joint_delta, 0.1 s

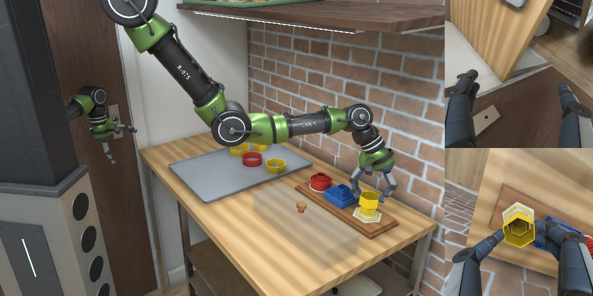R joints 71 27 66 -26 -63 -138, 238 -806 92, -1 1 -100, 30 95 1, 46, tips 0 -31 145, 12 32 147, -12 32 147. L joints -18 -8 112 4 -108 -4, 457 78 100, 53 -27 -80, -76 27 -60, 126, tips 0 75 145, 12 -74 147, -12 -74 147. Torso joints 769. Base. Camera -713 -603 682, 88 21 -43, 21 -98 -4

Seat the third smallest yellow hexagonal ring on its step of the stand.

R499507448487536521485t500508499i500494499m500493499 B500500500
